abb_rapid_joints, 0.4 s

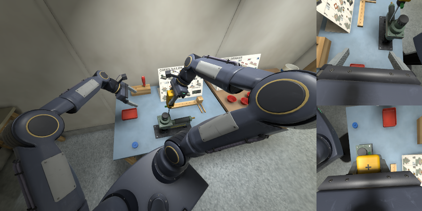R joints 3 -17 -28 115 0 71 -93, 279 -348 1136, 20 36 -91, 87 -49 -1, 42. L joints -27 63 16 57 10 68 -85, 463 -227 1077, -32 -56 -76, -87 49 0, 110. Torso joints 585. Base. Head -41 53. Camera 29 -50 1590, 46 -39 -80, -65 -76 0
T_ROB_R: MoveAbsJ [3.4,-16.5,-27.6,114.9,-0.5,70.8,-93.3], vmax, fine, tool0;
T_ROB_R: g_MoveTo 41.8;
T_ROB_L: MoveAbsJ [-27.3,63.4,15.6,56.9,10.4,67.5,-85.4], vmax, fine, tool0;
T_ROB_L: g_MoveTo 110.0;
Set_torso [584.6];
Set_base [0.0,0.0,0.0];
Set_head [-40.5,53.0];

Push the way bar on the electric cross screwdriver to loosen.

T_ROB_R: MoveAbsJ [3.4,-16.3,-27.9,115.0,-0.4,70.4,-93.6], vmax, fine, tool0;
T_ROB_R: g_MoveTo 31.8;
Set_base [0.1,0.0,0.0];
